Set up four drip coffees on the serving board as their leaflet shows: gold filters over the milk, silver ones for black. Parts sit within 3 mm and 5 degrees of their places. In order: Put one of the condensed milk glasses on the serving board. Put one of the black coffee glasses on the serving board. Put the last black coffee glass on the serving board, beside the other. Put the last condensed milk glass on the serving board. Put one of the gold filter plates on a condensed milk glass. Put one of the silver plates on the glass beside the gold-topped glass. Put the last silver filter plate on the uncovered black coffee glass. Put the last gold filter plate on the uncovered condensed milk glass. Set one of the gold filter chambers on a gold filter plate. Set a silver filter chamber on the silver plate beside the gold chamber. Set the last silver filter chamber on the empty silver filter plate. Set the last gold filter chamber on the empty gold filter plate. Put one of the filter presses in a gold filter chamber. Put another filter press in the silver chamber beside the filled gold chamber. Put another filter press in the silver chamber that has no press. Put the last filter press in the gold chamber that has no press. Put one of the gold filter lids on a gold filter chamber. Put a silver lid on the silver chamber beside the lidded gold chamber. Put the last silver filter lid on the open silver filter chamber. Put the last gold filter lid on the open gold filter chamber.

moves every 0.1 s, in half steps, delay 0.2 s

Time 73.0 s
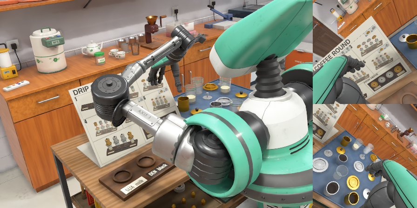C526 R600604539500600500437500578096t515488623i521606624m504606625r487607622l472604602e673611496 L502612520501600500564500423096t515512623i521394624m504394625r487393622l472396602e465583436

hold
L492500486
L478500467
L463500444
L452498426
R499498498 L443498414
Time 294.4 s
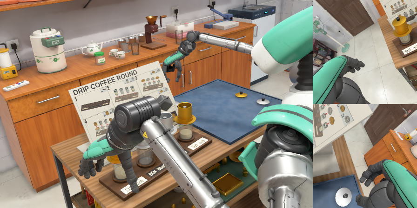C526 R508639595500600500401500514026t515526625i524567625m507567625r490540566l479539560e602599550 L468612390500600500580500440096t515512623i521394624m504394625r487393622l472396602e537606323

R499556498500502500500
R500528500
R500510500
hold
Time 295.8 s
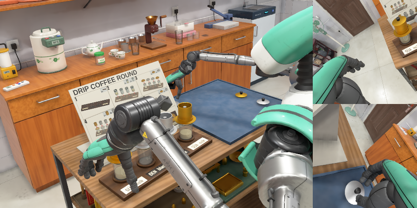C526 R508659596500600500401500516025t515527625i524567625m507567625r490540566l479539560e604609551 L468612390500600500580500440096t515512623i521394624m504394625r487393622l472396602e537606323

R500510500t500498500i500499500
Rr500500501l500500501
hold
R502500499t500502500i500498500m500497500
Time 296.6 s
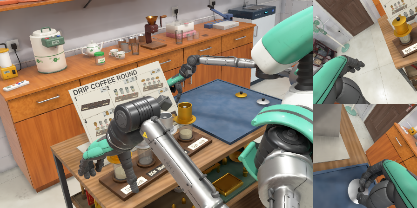C526 R508663596500600500401500516015t515532624i524562625m507561625r490540566l479539560e603611550 L468612390500600500580500440096t515512623i521394624m504394625r487393622l472396602e537606323

Rt500503500i500496500m500495500
Rt500504500i500496500m500494500
Rt500501500i499500500m500499499
Rt500504498i499499499m499498498r500500498l500500499
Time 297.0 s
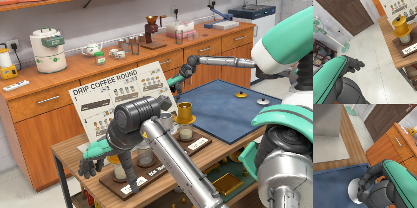C526 R508663596500600500401500516008t515534624i524558625m507556626r490540566l479539560e603611550 L468612390500600500580500440096t515512623i521394624m504394625r487393622l472396602e537606323

Rr500500497l500500497
Rt500506498i500497499m500497499r500500497
Rt500505500r500500497l501500498
Rr500501498l501501498
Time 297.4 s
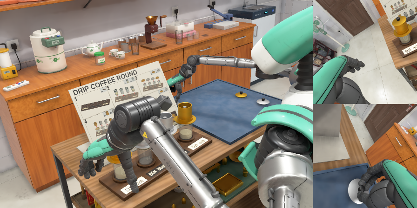C526 R508663596500600500401500516007t515535624i523559625m506555625r490540564l478539558e603611550 L468612390500600500580500440096t515512623i521394624m504394625r487393622l472396602e537606323

Rt500505499
hold
R500494500
R500474500
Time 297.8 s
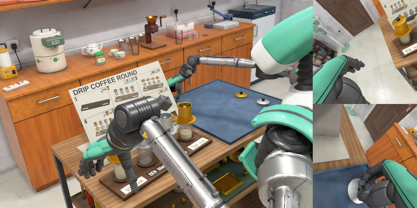C526 R508663596500600500401500516007t515535625i524558625m507555625r490541561l479540555e603611550 L468612390500600500580500440096t515512623i521394624m504394625r487393622l472396602e537606323

R500448500500498500500
R501424498500492500500e501464502
R503408495500488500500
R506398490500486500500
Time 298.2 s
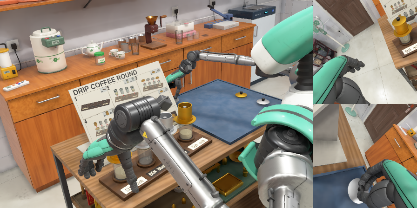C526 R508656596500600500401500514007t515535624i524558625m507555625r490541561l479540555e604609551 L468612390500600500580500440096t515512623i521394624m504394625r487393622l472396602e537606323

R508394483500484500500
R514394475500482500500
R521400463500480500500
R529414446500478500500e533470507
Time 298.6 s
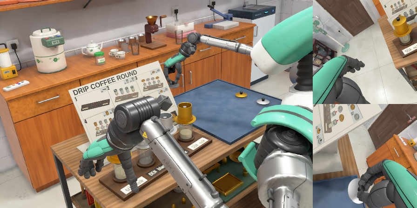C526 R509635593499600501400499504007t515535624i524558625m507555625r490541561l479540555e604601551 L468612390500600500580500440096t515512623i521394624m504394625r487393622l472396602e536607323

R537432431499478498500e548478509
R545458417499476498500e561490512
R546482406498476499500e566504513
R540498397498474499500e557508509
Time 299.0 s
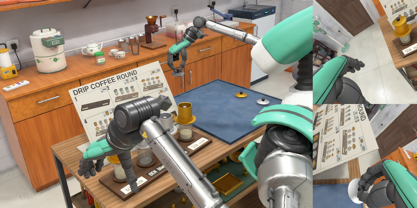C526 R515618581499600502401499488007t515535624i524558625m507555625r490541561l479540555e610595552 L468612390500600500580500440096t515512623i521394624m504394625r487393622l472396602e537606323

R528504394498474499500
R513498390498474501500
R502504389498474499500
R488500389498472499500
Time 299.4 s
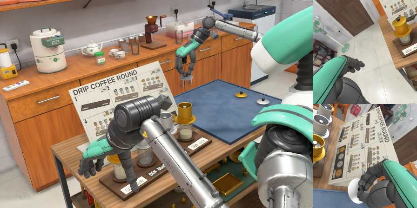C526 R522617560499600502405500470007t515535624i524558625m507555625r490541561l479540555e623595554 L468611390500600500580500440096t515512623i521394624m504394625r487393622l472396602e537606323

R478502392498472499500e472492497
R468502395498474499500
R461500399500474500500
R453500399500474500500
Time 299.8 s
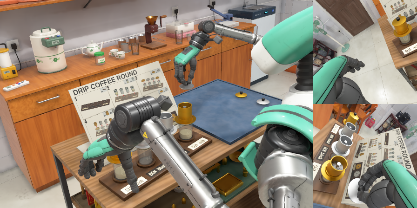C526 R520617538500600501412500452007t515535624i524558625m507555625r490541561l479540555e621596554 L468612390500600500580500440096t515512623i521394624m504394625r487393622l472396602e537606323

R446500403498474501500
R441500409498476501500e418494475
R438500412500478500500e416488468
R434498413501478502500e414488460
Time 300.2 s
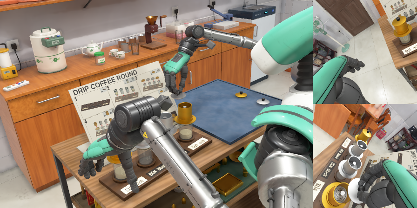C526 R509617517500600500423500436007t515535624i524558625m507555625r490541561l479540555e607595551 L468612390500600500580500440096t515512623i521394624m504394625r487393622l472396602e536607323

R432498413501480502500e412492452
R431500416500482500500e416494445
R432502420500482500500e418494438
R435500425499484502500e426494436
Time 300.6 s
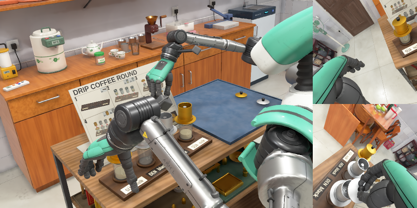C526 R495617499500600501434500425007t515535624i524558625m507555625r490541561l479540555e589592543 L468612390500600500580500440096t515512623i521394624m504394625r487393622l472396602e536607323

R441502431499488502500e441496438
R453502445501492502500
R466504460501496502500
R482502480501498502500
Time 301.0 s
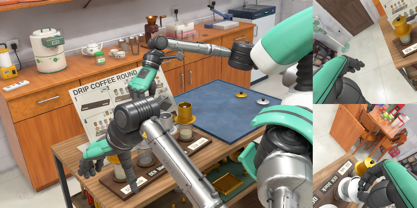C526 R482618483500600500442500418007t515535624i524558625m507555625r490541561l479540555e572591530 L467611390500600500580500440096t515512623i521394624m504394625r487393622l472396602e536607323

R493500496
hold
hold
R501510502
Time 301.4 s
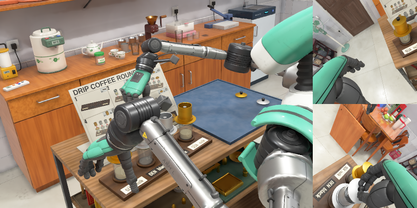C526 R478618479500600500444500417007t515535624i524558625m507555625r490541561l479540555e568591523 L468612390500600500580500440096t515512623i521394624m504394625r487393622l472396602e537606323

R501522502
R499528502
R501524502
R501520502
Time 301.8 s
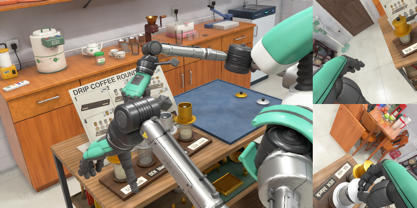C526 R478621480499600500443500418007t515535624i524558625m507555625r490541561l479540555e568592524 L468612390500600500580500440096t515512623i521394624m504394625r487393622l472396602e537606323

R500516500
R500512500
R500508500t500504499m500499500r500500499
Rt500501500i500499500r500500499
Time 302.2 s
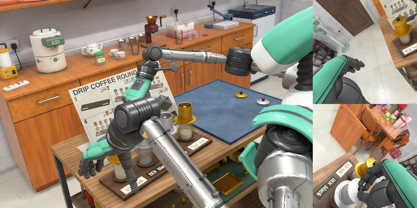C526 R478626480499600500443500418007t515535624i524558625m507555625r490541561l479540555e568595525 L468612390500600500580500440096t515512623i521394624m504394625r487393622l472396602e537606323

Rt500499500i500501500m500501500r500500501
Rt500499500i500501500r500500501
Rt500498500i500502500m500502500
Rt500498500i500503500m500503500
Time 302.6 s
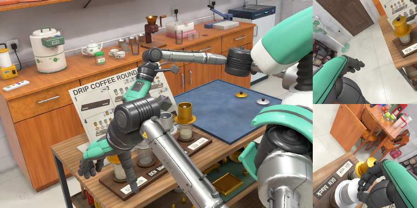C526 R478626480499600500443500418009t515534625i524559625m507556626r490541561l479540555e568595525 L468612390500600500580500440096t515512623i521394624m504394625r487393622l472396602e537606323

Rt500495500i500505500m500507500l500500501
Rt500497500i500503500m500507500r500500502l500500502
Rl500499503
Rr500500502l500499503
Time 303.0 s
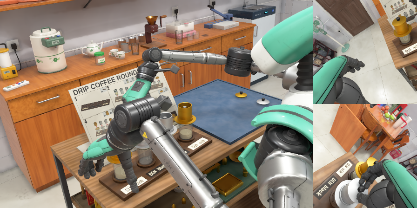C526 R478626480499600500443500418017t515530625i524563625m507561626r490541562l479540556e568595525 L468612390500600500580500440096t515512623i521394624m504394625r487393622l472396602e537606323

Rr500500502
hold
Rr500500502
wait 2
R505474503
R511452511500502500500
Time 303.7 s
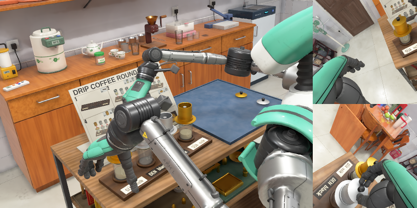C526 R478626480499600500443500418020t515529625i524564625m507564626r490540566l479539559e568595525 L468612390500600500580500440096t515512623i521394624m504394625r487393622l472396602e537606323

R531452535500506500500e530476531
R552470560500510500500t500498500i500503500m499502500e556482559
R567484577500514500500t500497500m499503500
R573494583500516500500
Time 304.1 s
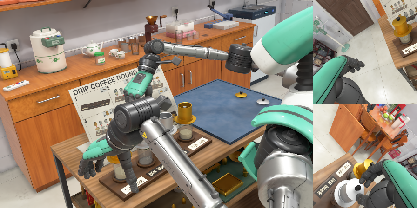C526 R481619483499600500442500419020t515529625i524564625m507564626r490540566l479539559e571592528 L467612390500600500580500440096t515512623i521394624m504394625r487393622l472396602e537606323

R577500582499516498500
R577500580499516498500
R579500580499518498500e591508549
R579500580499520498500e599504543
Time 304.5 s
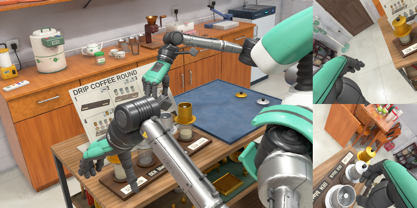C526 R496617499499600501433500425025t515526625i524567625m506567626r490540566l479539559e587593542 L468612390500600500580500440096t515512623i521394624m504394625r487393622l472396602e537607323

R580500579499520498500e599506534
R582500577499522498500e597510527
R584500576499522498500e601508519
R583500574499522498500
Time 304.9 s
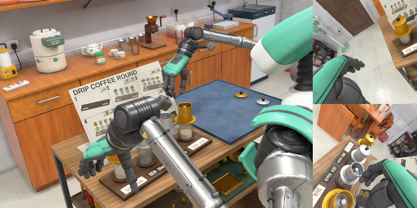C526 R512617516499600501424499436026t515526625i524567625m506567626r490540566l479539559e607594551 L468612390500600500580500440096t515512623i521394624m504394625r487393622l472396602e537606323

R583498574500522500500
R585500572499524498500
R587500571499524498500
R586500569499524498500
